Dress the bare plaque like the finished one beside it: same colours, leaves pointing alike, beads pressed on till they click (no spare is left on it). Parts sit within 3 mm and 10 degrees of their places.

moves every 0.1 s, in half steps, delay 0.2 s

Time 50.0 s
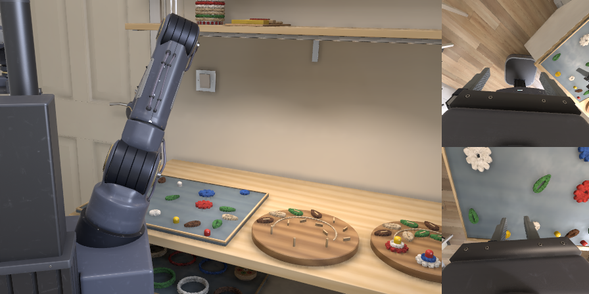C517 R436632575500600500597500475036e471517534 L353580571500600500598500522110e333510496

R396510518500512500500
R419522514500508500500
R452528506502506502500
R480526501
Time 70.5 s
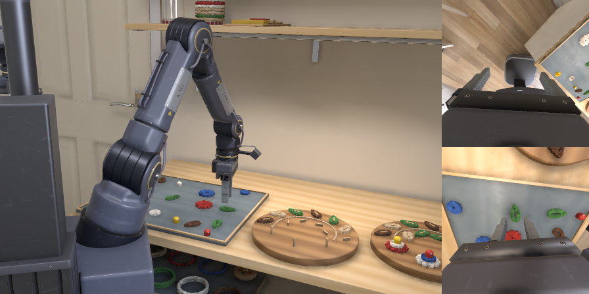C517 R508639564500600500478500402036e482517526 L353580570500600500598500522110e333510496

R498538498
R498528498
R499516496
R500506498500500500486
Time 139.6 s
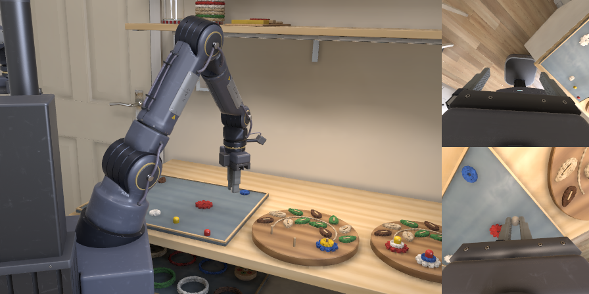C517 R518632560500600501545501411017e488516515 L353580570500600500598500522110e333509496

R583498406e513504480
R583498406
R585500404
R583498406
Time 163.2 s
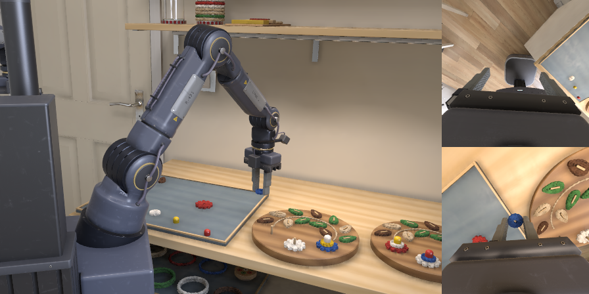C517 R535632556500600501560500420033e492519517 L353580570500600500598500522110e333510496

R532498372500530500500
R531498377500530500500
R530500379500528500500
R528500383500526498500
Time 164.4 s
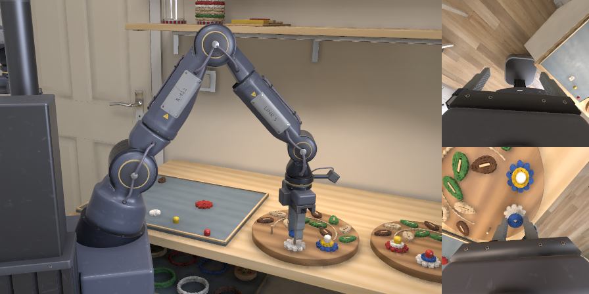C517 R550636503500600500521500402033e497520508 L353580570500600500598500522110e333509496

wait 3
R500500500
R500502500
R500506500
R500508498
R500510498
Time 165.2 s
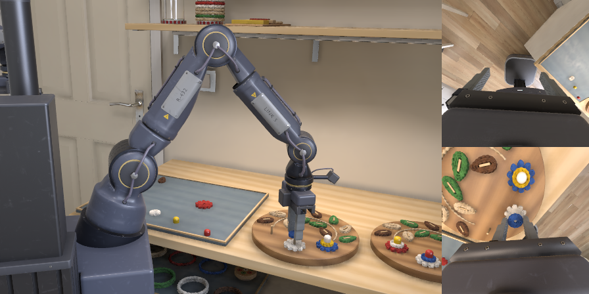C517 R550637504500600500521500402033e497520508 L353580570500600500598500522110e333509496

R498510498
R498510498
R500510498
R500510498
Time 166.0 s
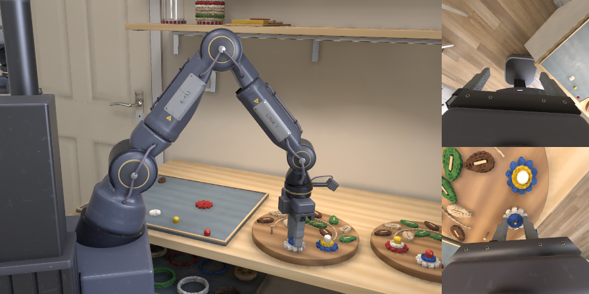C517 R550642504500600500521500402033e500523509 L353580570500600500598500522110e333509496

R500498498500500500510
R500498498500500500504
hold
hold
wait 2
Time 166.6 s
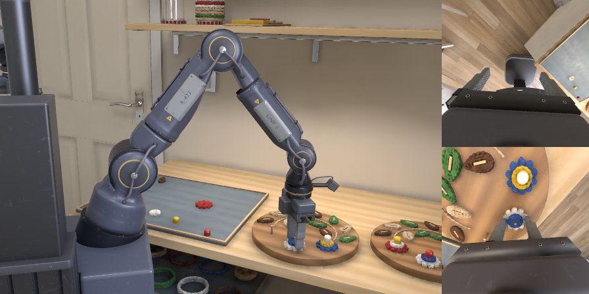C517 R550642504500600500521500402043e501523509 L353580570500600500598500522110e333509496

R496496499
R496478501
R488458502500494500500
R454452514500476500500
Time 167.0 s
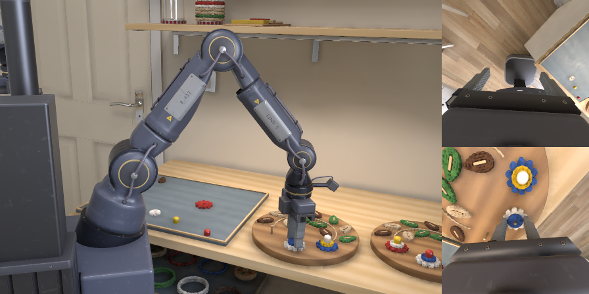C517 R550642504500600500521500402037e500523509 L353580570500600500598500522110e333509496

R416456529500456500490
R393472539500444500500
R381488541500438500500
R377498542500434500500
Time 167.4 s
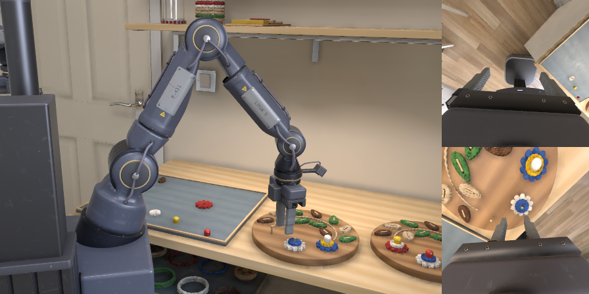C517 R541633507500600500537500407037e489515507 L353580570500600500598500522110e333509496

R379500541500436502500
R383500541500438502500
R387504540500440502500
R408516532500452502500
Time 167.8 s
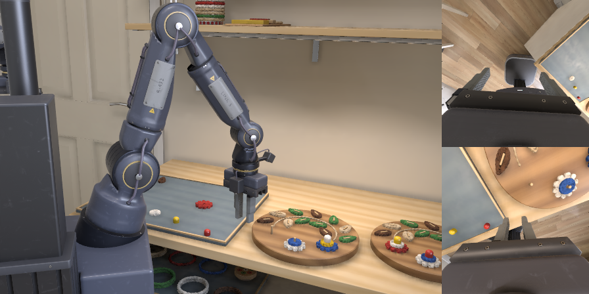C517 R515632516501600500576499435027e473508501 L353580570500600500598500522110e333509496

R435526522500466502500
R463530511500480502500
R489524504
R498514500
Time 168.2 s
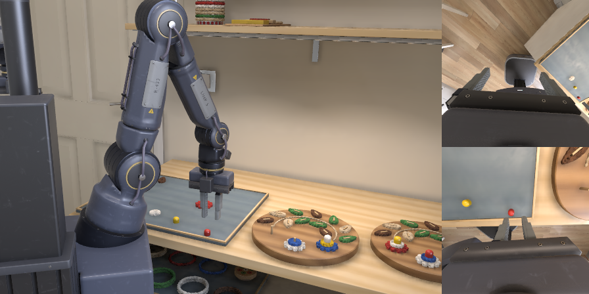C517 R495635523500600499594500467027e469507498 L353580570500600500598500522110e333509496

hold
hold
hold
hold
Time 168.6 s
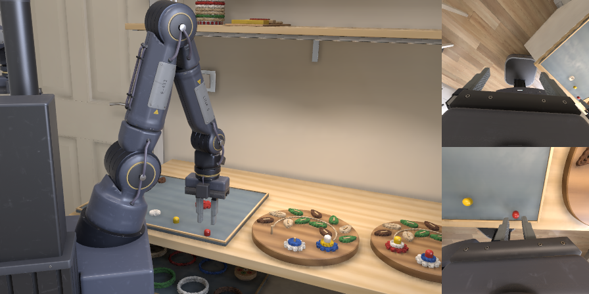C517 R493638524500600500595500469027e473508500 L353580570500600500598500522110e333509496

R500500498
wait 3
R500518498
R502534498
R502536498
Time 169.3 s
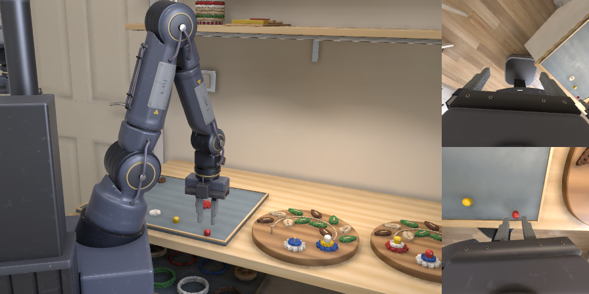C517 R494639524500600500595500469027e473508501 L353580570500600500598500522110e333509496

R500526498
R498516498
R500508498502500498485
hold
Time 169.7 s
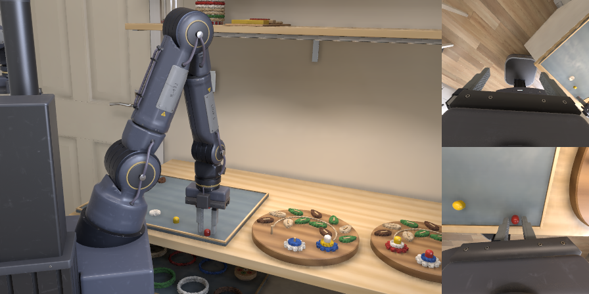C517 R494646524499600500595500469027e482512506 L353580570500600500598500522110e333509496

R500498498500500500500
hold
hold
hold
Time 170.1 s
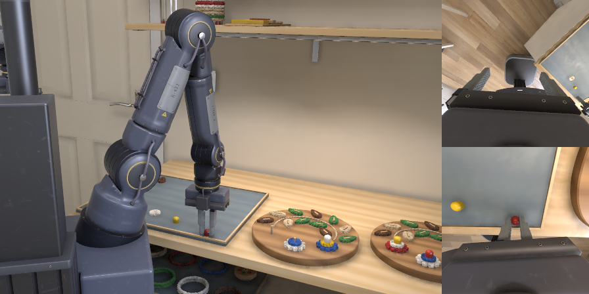C517 R494647524500600500595500469017e483512507 L353580570500600500598500522110e333509496

R500500498500500500494
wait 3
R500476498
R507454495500504500500
R534434484500518500500
R565430474500536500500
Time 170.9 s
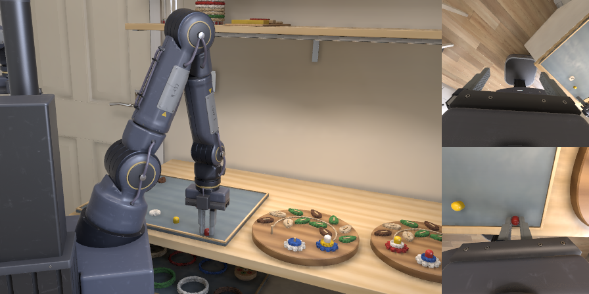C517 R494645524500600500595500469017e481511506 L353580571500600500598500522110e333509496

R593450465500552500500
R612478456500562500500
R622496452500564500500
R624500452500566500500
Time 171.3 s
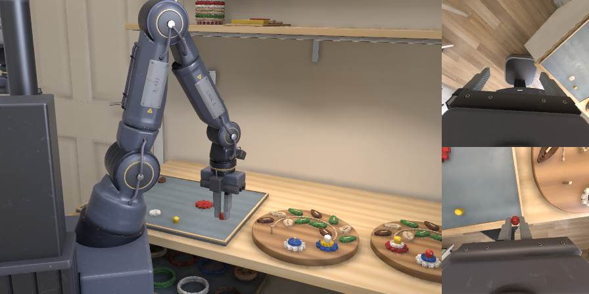C517 R507632519500600500585500447017e470507500 L353580570500600500598500522110e333509496

R624500452500566498500
R616500455500562498500e571534514
R599504460500552498500e564534507
R576510468500542498500e554532505
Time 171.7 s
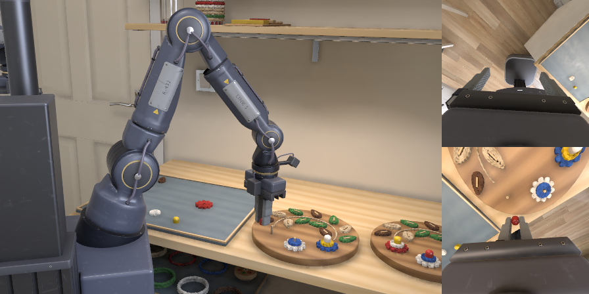C517 R536632508500600500545500411017e488514506 L353580570500600500598500522110e333509496

R542518485500524498500
R511520494
R498512498
R496504499500500500500
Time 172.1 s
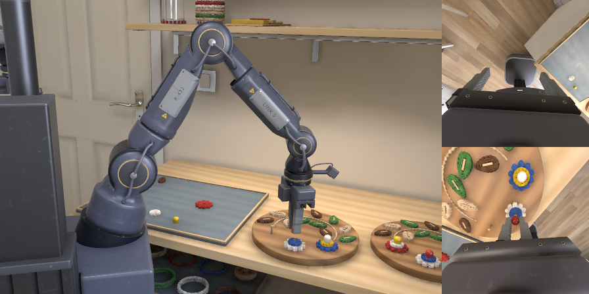C517 R550635504500600500521500402017e496520507 L353580570500600500598500522110e333509496

hold
hold
hold
hold
hold
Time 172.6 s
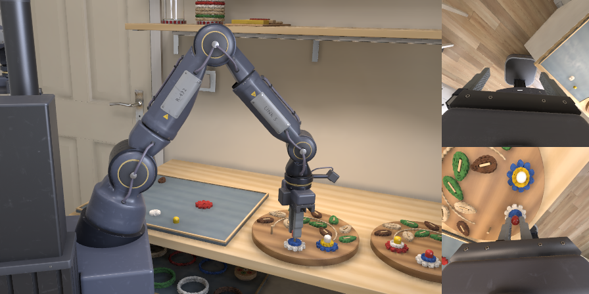C517 R550636504500600500521500402017e497520507 L353580570500600500598500522110e333509496

R500500498
R500502498
R500504498
R500508498
R500508498
R498508498
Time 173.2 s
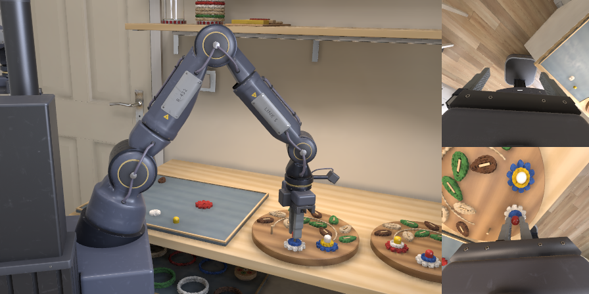C517 R550637504500600500521500402017e497520507 L353580570500600500598500522110e333509496

R498510498
R498510498
R500506498
hold
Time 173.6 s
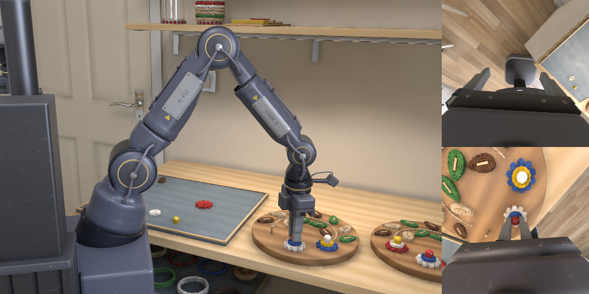C517 R550639504500600500521500402017e499521508 L353580570500600500598500522110e333509496

hold
R500500500500500500510
R500498500500500500506
R500488498
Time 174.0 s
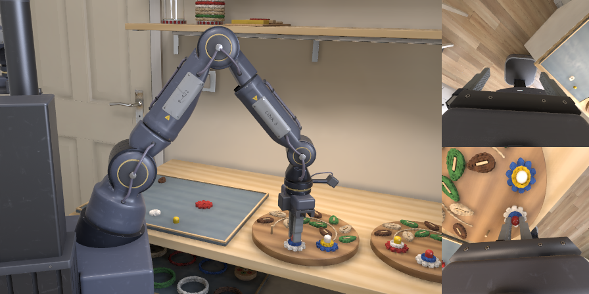C517 R550639503500600500521500402017e499521508 L353580570500600500598500522110e333509496

R500480498
R500478498
R498484498
R498490498
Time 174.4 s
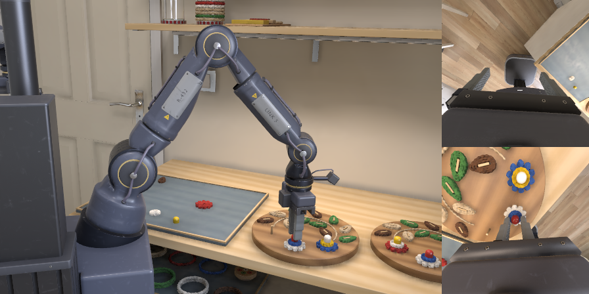C517 R550637503500600500521500402023e498520508 L353580570500600500598500522110e333509496

hold
hold
R500500498500500500477
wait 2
R498498498
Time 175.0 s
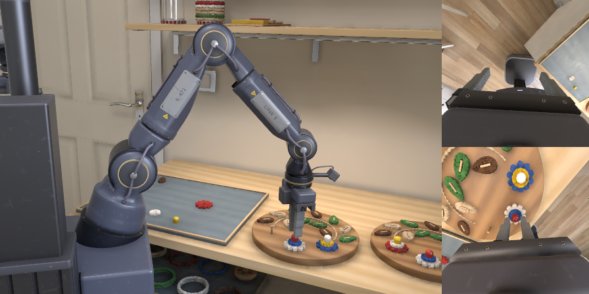C517 R550635503500600500521500402023e497520507 L353580570500600500598500522110e333509496

hold
hold
hold
R498502500
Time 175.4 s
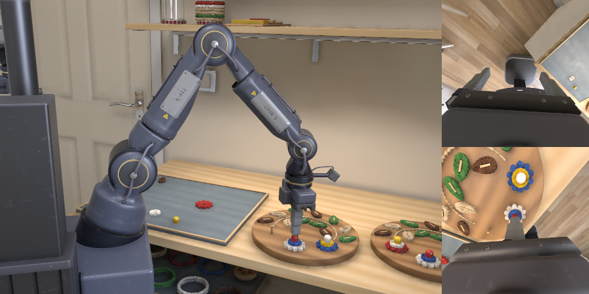C517 R550635503500600500521500402000e496520507 L353580570500600500598500522110e333509496

R498508498
R500510498
R500510498
R500514498
R500520498
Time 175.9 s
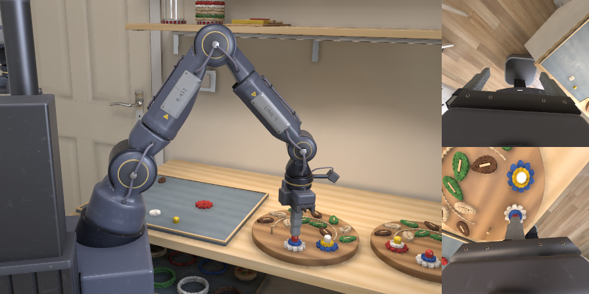C517 R550636504500600500521500402000e497520508 L353580570500600500598500522110e333509496

R498522498
R498526498
hold
hold
